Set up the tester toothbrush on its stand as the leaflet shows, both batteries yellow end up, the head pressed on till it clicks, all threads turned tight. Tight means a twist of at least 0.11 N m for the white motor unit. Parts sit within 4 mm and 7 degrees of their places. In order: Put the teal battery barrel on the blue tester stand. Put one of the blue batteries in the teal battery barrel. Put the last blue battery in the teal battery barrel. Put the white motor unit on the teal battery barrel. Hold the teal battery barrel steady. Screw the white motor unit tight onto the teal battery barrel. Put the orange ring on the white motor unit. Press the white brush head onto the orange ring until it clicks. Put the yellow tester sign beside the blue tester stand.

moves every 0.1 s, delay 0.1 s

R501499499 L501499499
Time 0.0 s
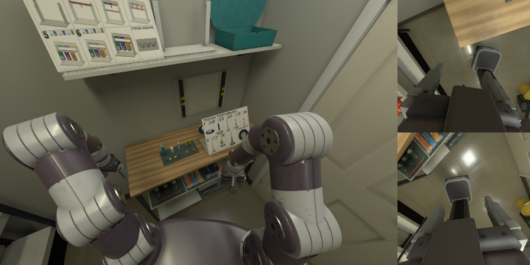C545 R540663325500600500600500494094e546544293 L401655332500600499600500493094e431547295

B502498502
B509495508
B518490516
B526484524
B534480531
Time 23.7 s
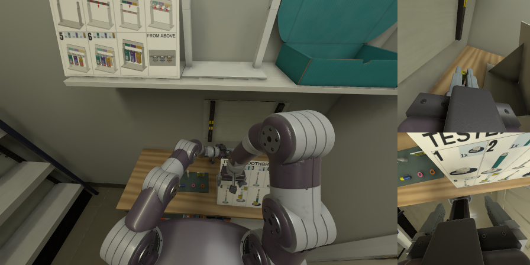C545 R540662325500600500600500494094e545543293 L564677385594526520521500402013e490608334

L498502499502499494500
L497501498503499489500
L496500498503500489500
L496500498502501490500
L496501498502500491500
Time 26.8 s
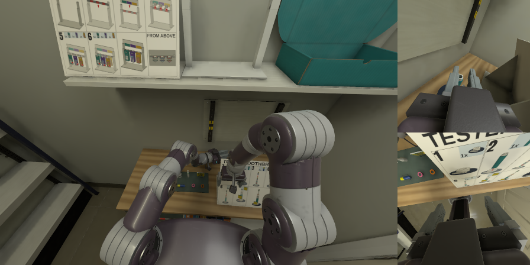C545 R540662324500600500600500494094e545543293 L551678382593516533536481409024e485607335

L464503486477484506500
L465504486477483505500
L465505486478482505500
L465506486478480505500
L466507486479479504500
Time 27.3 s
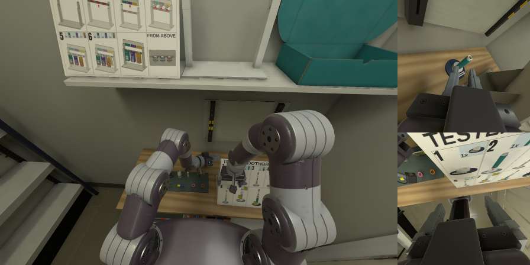C545 R540662325500600500600500494094e545543293 L531680375577543548564453440024e480588331

L466507486480479504500
L467508485480479504500
L467508485481478503500
L468508485482477503500
L468508485482476503500
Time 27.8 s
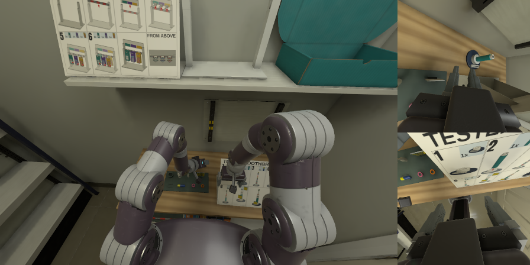C545 R540662325500600500600500494094e545543293 L513684368552567553582444490024e478576326

L469507485483475503500
L470506485484475503500
L470507485484475503500
L470507485484475502500
L471506485484475501500
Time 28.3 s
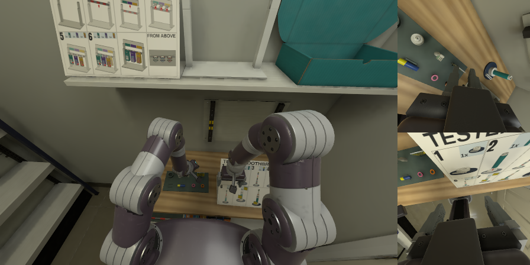C545 R540662325500600500600500494094e545543293 L496688360525585546577454544024e477570323

L472505485484475501500
L473506484484475500500
L474506484484475499500
L474505485484475500500
L475505484484475500500
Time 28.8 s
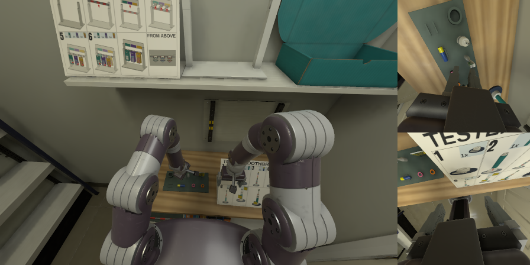C545 R540662325500600500600500494094e545543293 L481691352507596525545474585024e472568323

L478506485485477500500
L479506487486479501500
L484506490490485502500
L493505495496493501500
L499503498
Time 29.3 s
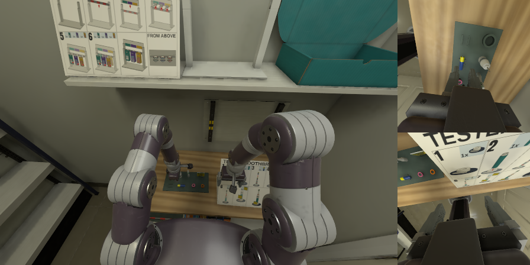C545 R540662325500600500600500494094e545543293 L469695345500600501508499600024e466569327

hold
hold
hold
hold
hold
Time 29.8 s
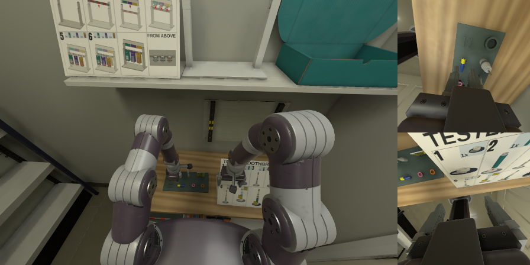C545 R540662325500600500600500494094e545543293 L469696345500600500506500600024e466570328

hold
L501500499
hold
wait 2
L498508499
L497519499
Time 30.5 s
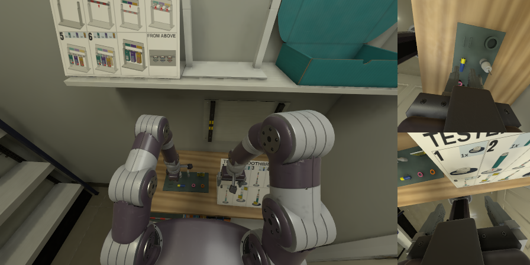C545 R540662325500600500600500494094e545543293 L469696345500600500506500600024e466571328

L498529499500499500500
L499535499
L500531499
L500523499
L500513499
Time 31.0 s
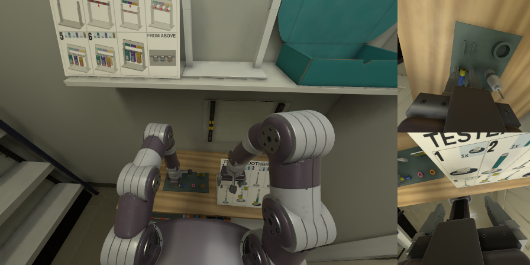C545 R540662325500600500600500494094e545543293 L469713345500600500505500600024e467585334

L500506499
hold
hold
hold
L500500499500500500476
L500501499
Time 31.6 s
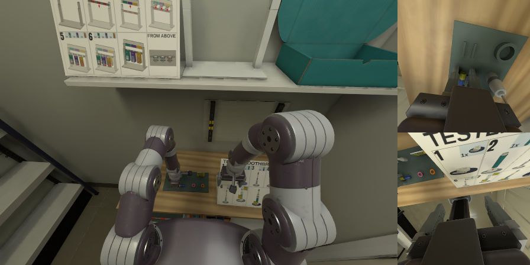C545 R540662325500600500600500494094e545543293 L468715345500600500506500600024e467588336

hold
hold
hold
hold
hold
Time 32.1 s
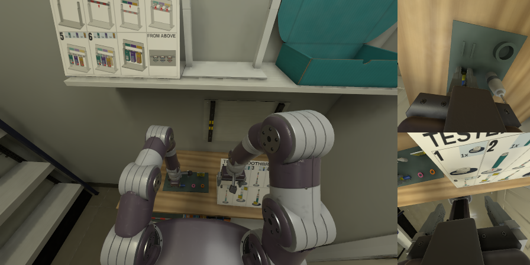C545 R540662325500600500600500494094e545543293 L468715345500600500506500600013e467588336

L500492499502504500500
L501482500505508500500
L505473503509514500500
L510469506513520500500
L514470509514523501500
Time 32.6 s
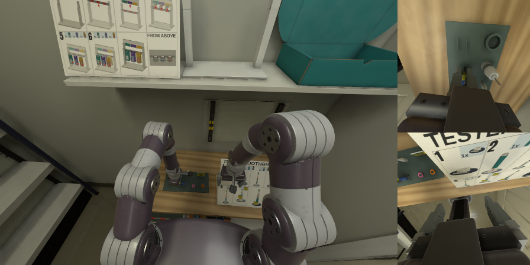C545 R540662325500600500600500494094e545543293 L470707346501599511522489597013e467582332

L518473511513524501500
L521476512512524501500
L523479514512525500500
L525482514513525499500
L527484514513524498500
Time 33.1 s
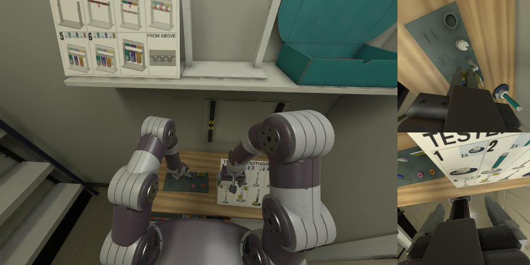C545 R540662325500600500600500494094e545543293 L481693354511594532563468571013e472571325

L529485514512524498500
L530486514512525498500
L530488515513525498500
L531489515514524498500
L532490515514523498500
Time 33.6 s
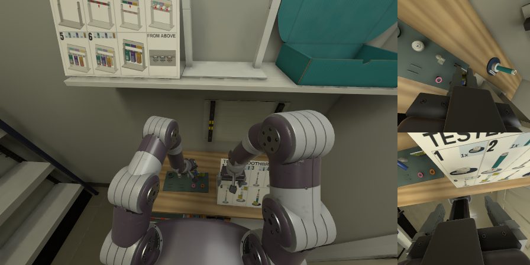C545 R540662325500600500600500494094e545543293 L497686362532584544585454525013e474569323

L533490515514523498500
L533490515515523498500
L533491515516523498500
L534492515516523498500
L535492515516522498500
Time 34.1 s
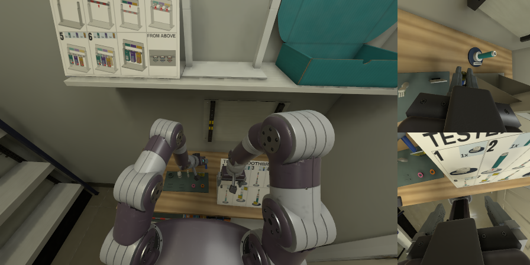C545 R540662325500600500600500494094e545543293 L516681370555569546583452473013e477574325

L536491515517522497500
L536491515518521497500
L536492515519520497500
L537492514519520496500
L538492513519519496500
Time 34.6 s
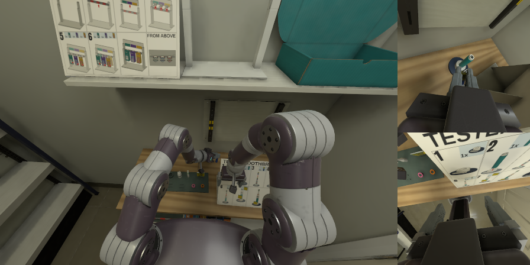C545 R540662325500600500600500494094e545543293 L537677379576551539560465428013e481583329

L538492512520519496500
L539493511520518495500
L538493509520517494500
L532496506517514494500
L524499502512510496500
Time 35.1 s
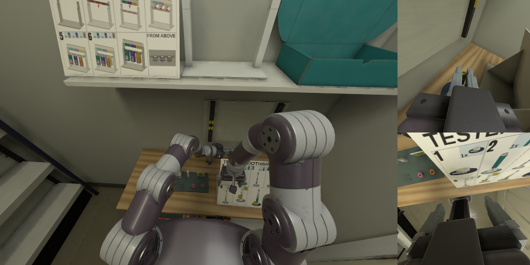C545 R540662325500600500600500494094e545543293 L559674385592531525528493404013e487598333

L513501500507505498500
L503502499
hold
hold
hold
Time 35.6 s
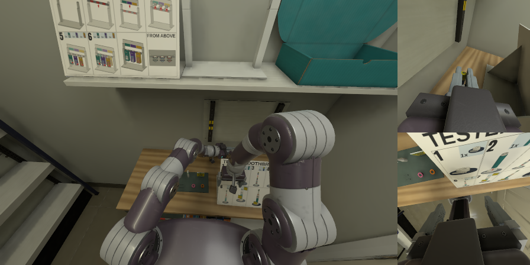C545 R540662324500600500600500494094e545543293 L564675385594526521521500402013e490606334

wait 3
L499499499
hold
hold
L499500499
L499502499
L499503499500500499500
L499504499
L499504499
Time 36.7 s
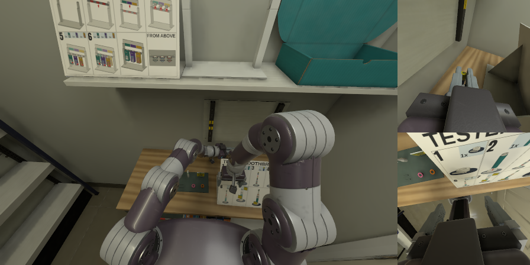C545 R540662325500600500600500494094e545543293 L563676385594526521521500402013e489607334

L499504499
L499503499501500497500
L498501498502500492500
L497501498503500489500
L496502498503500490500
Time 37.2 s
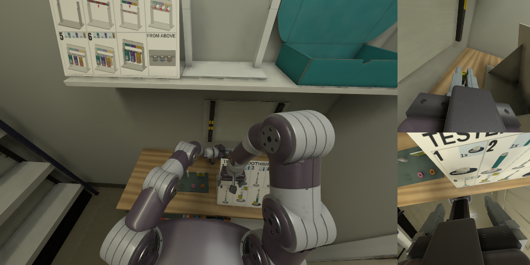C545 R540662325500600500600500494094e545543293 L563678385596520521521500402013e489612334

L496502498502500491500
L496501498501500492500
L496501498502500493500
L496502498502500494500
L497504498
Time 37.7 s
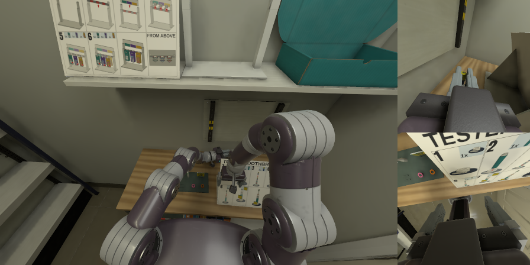C545 R540662324500600500600500494094e545543293 L561679385598503521521500402013e487622334

L499504498
L499504499
L499505499
L499505499
L500504499
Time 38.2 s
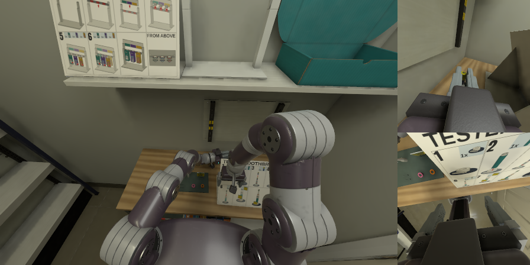C545 R540662324500600500600500494094e545543293 L561682385598500521521500402013e487627334

L500504498
L499504499
L499503499
hold
hold
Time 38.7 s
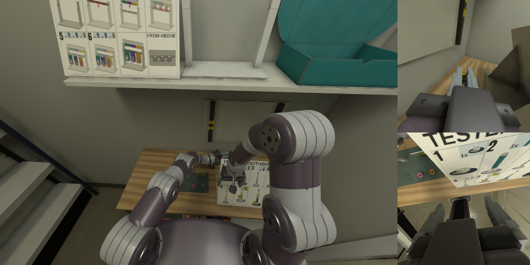C545 R540662324500600500600500494094e545543293 L561685385598500521521500402013e486630333

hold
L500499499500500499511
hold
L499499499
hold
L499494499
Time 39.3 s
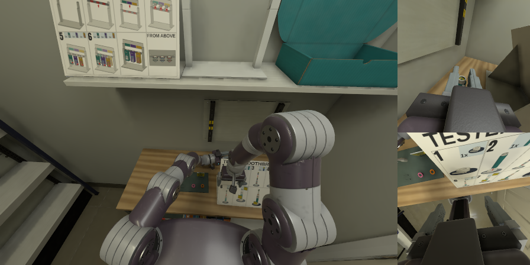C545 R540662325500600500600500494094e545543293 L561685385598500521521500402024e486631333

L499485498500500501500
L495476498500499502500
L489469499500499504500
L479465499499498505500
L466465499499496506500
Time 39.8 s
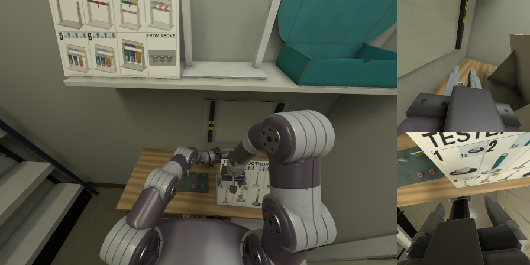C545 R540662324500600500600500494094e545543293 L558676385597503523523501403024e486618335

R495496502500496500500 L456472500499495507503
R487492506500490500500 L449483501498494507500
R477492511500482500500 L445493503498492506503
R467496517500476500500 L444500504498492506500
R461502521500472500488 L444506504498491507503
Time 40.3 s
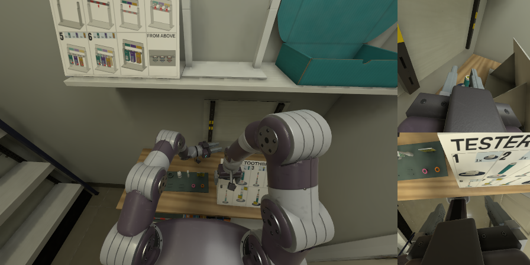C545 R535659328500600500600500509094e542543293 L534664386593516534535501406030e472594335

R459507523501471500500 L444510504497491507500
R458510523501471501490 L445513503497491507500
R456512523500471501500 L446516503497490507500
R456515523500471501492 L446516503496489506505
R456517524500472501500 L445517503496489506500
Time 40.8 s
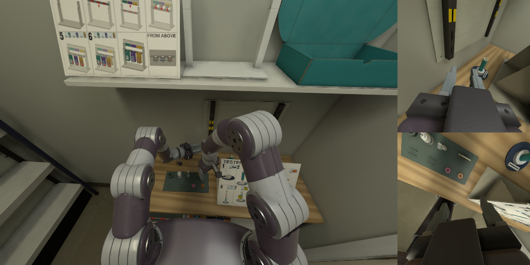C545 R512663340501600500580500560074e530551302 L504670388583529549550502414033e456589335

R456518524501473501492 L445518503496489506503
R457519524501473501500 L446519503495489506500
R458520523501474501489 L446518503495489506504
R459523523501474501500 L445518503495489506500
R460526522500475502500 L446517502495489505500
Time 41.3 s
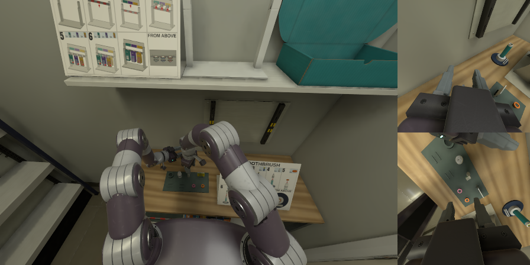C545 R488674354501600499539500592047e515568312 L475680391568541561566502425045e440590333

R463530520500476502500 L447517502495489505500
R472530516501480501500 L453514502495490505500
R483528510502485501500 L464510501496492504500
R493521504501491501497 L477506500497495502500
R499511501501496501500 L489501499499497501500
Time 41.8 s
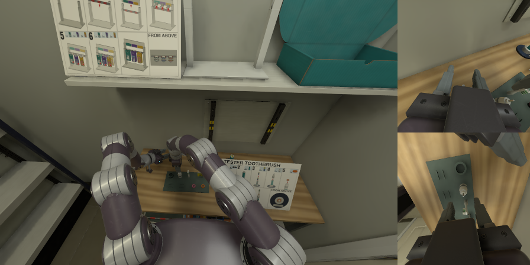C545 R471689364501600499500501600047e505592319 L449688392553552568578502438045e428593330

R501504500 L496499499
hold
R501500499
hold
hold
hold
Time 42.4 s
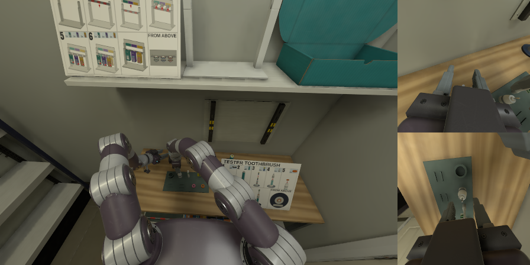C545 R470693365500600500496500600044e504595319 L445689393551553568580502440045e426594329

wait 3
R502498498 L502499499
hold
R502498498
hold
hold
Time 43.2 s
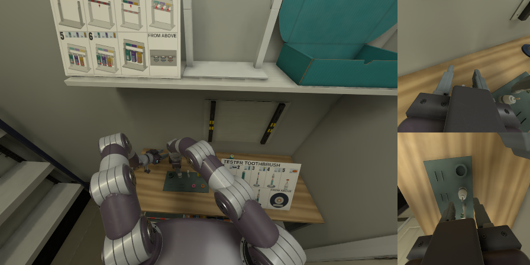C545 R470692364500600500496500600044e504594319 L445689393550553568580502440045e426594330

R500509498
R499521497
R499531498
R500537498
R501534498500500501500
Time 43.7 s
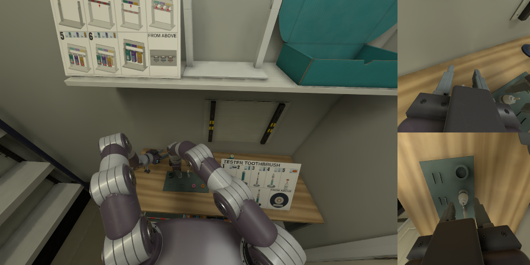C545 R470701364501600500496500600044e503602320 L445689393550553568580502440045e426594330

R501525498
R501514499
R501506499
R501502499
hold
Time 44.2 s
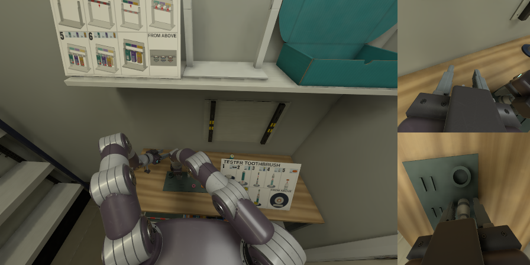C545 R470713364500600499496501600044e503613321 L445689393550553568580502440045e426594329

hold
R501499499500500500460
R501499498500500500460
R501499498500500500470
R501499499
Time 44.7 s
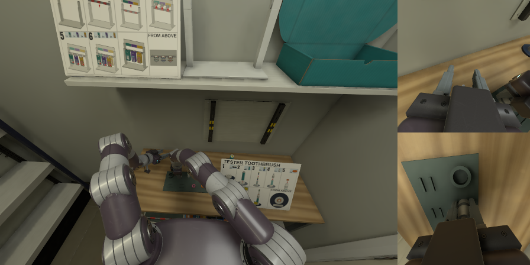C545 R470714364500600499496501600026e503613321 L445689393550553568580502440045e426594329

hold
hold
R501491499
R502483500
R503484505500499500500
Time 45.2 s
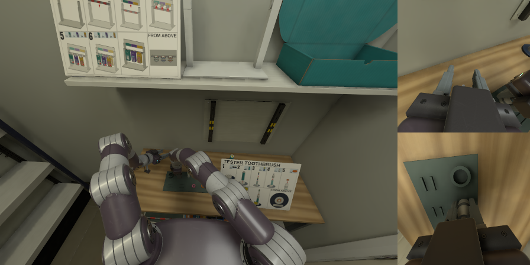C545 R470711364500600500496500600026e503612321 L445689393551553568580502440045e426594329

R506489511501497500500 L502497498
R516490520501496501500 L507489499500502500500
R527486526501495501500 L514482499500504500500
R538484524502494501500 L528480498500506500500
R545482518503494500500 L543481496501510499500
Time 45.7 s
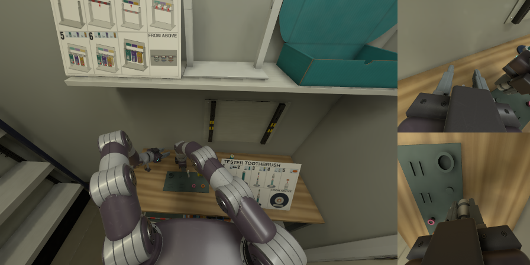C545 R479704374499600501489499599026e509608324 L450684392553553566577502437045e428590329

R548481513502494500500 L550485495501512499500
R548481510502493500500 L552491495501513499500
R549482508502494499500 L553495495500513499500
R550483507502494499500 L553496495500513499500
R550483505502494499500 L553497495501513499500
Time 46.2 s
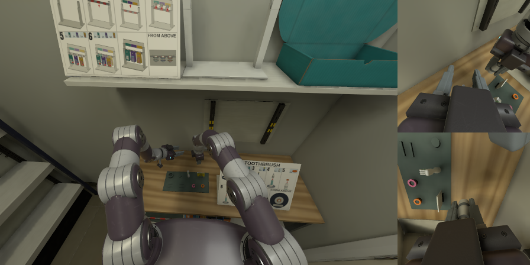C545 R505695381498600505477494597026e523593329 L477679390567552553561501421045e441585332

R550483504502494499500 L554499495501512499500
R551483504502494499500 L553500495500512499500
R551484504502495498500 L553501494500512498500
R551485503501495498500 L552502494501512498500
R551486503501495498500 L552503495501512499500
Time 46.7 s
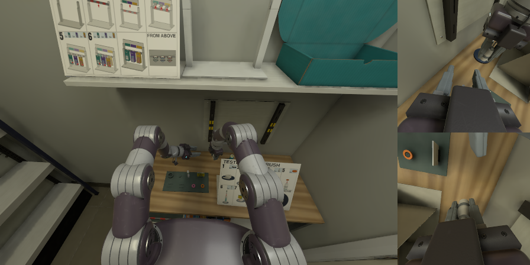C545 R532686384498600509466491594026e539582329 L505679387579550536541500409045e457588335

R551488502502495498500 L551505495500511499500
R549490502502495498500 L551508495500511499500
R540494501502496498500 L550510495501510499500
R529497500501497498500 L548513495501509498500
R515501499 L545519495500509498500
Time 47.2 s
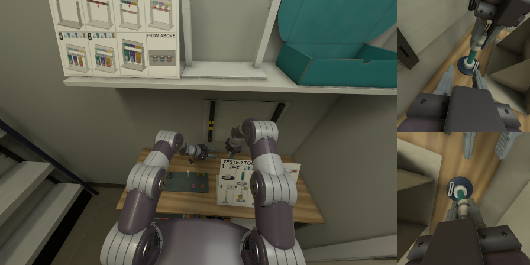C545 R557682385500599512458489590026e553577327 L533684385585549519522500402045e472597337

R503503499 L541523496500508499500
L529522497500505499500
R499499499 L518518497501503499500
L509511498
L504505499
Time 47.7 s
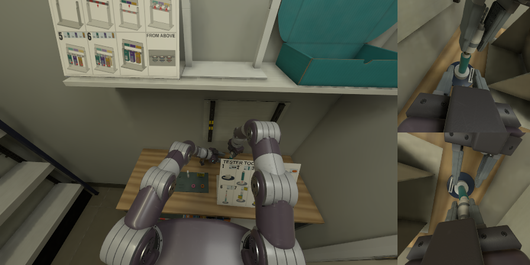C545 R560683385501599512457489590026e556578327 L551696383588547509510500400045e483614336

hold
hold
L499499500
hold
hold
hold
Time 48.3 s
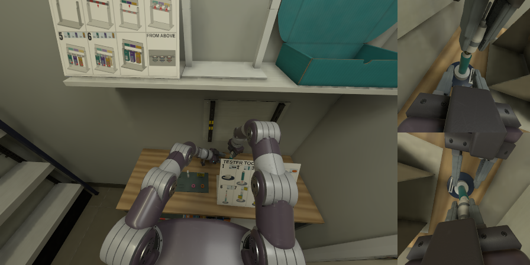C545 R560683385501599512457489590026e556578328 L551696384588547509510500401045e484616336

R498499499 L498498499
R497499499
L498499498
hold
L499499499
hold
L504501499
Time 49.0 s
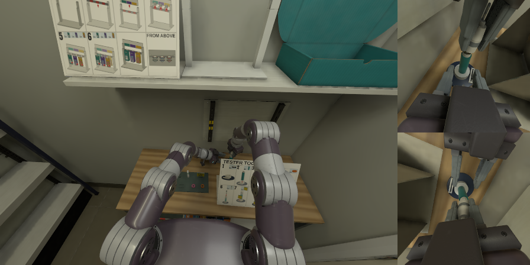C545 R559683385501599512457489590026e555578328 L551696383588547509510500401045e483616336

L511503499
L518507500
L523510501
L522510501
L516507500
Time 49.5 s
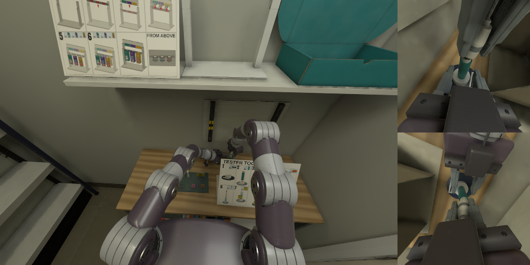C545 R559683385501599512457489590026e555578328 L558700384588547509510500401045e487623335

L508504499
hold
hold
hold
L499499499500500500460
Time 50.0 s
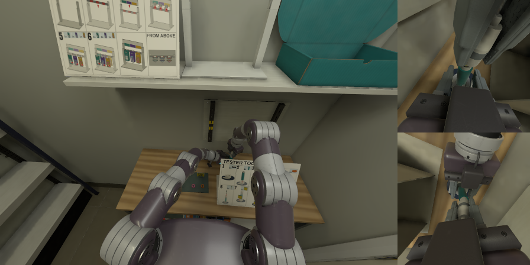C545 R559683385501599512457489590026e555578328 L563702384588547509510500401045e489628333

L499499499500500500460
L499498498500500500462
hold
hold
L499499499
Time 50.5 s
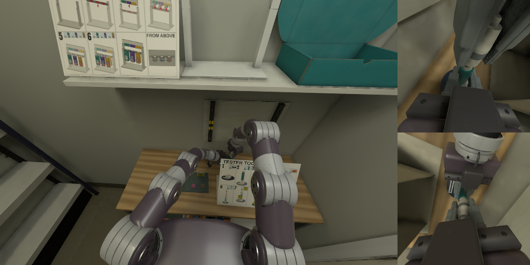C545 R559683385501599512457489590026e555578328 L563702384588547509510500401025e489628333

hold
hold
R499499499501500499500
R499500498505500498500
R498502498508501498500
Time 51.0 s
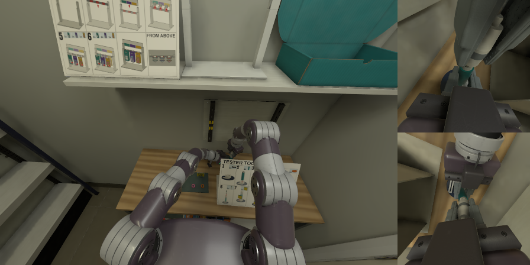C545 R559683385501599514457488590026e555578328 L563702384588547509510500401025e489628333

R498502498509501498500
R498502498508500498500
R498502498506499499500
R499504498
R500503500
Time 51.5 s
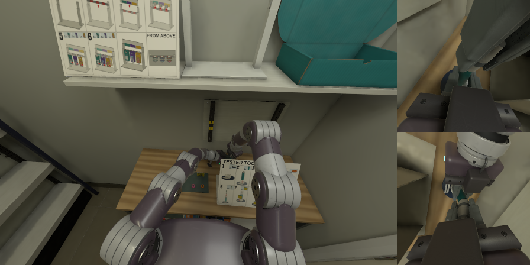C545 R558685385504596527457478587026e554575326 L563702385588547509510500401025e489628333

R500501501
R500500502499501500500
R500501502494501500500
R499501502488500501500
R499502502485499501500
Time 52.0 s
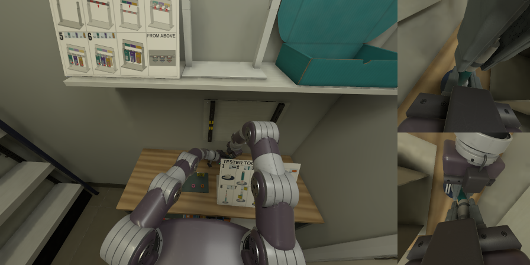C545 R559686385504597522458482589026e554577327 L563702385588547509511500401025e489628333

R499502502486499501500
R499503500491500501500
R499504499
R499499499502500500500 L499499498500500500500
hold
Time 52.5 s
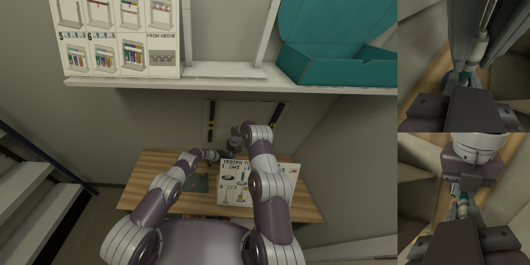C545 R559686386503600502457500590026e554585331 L563703385588547509511500401025e489629333

R499499500 L499499499
hold
hold
hold
R500495499501501501500
R501492499503503501500
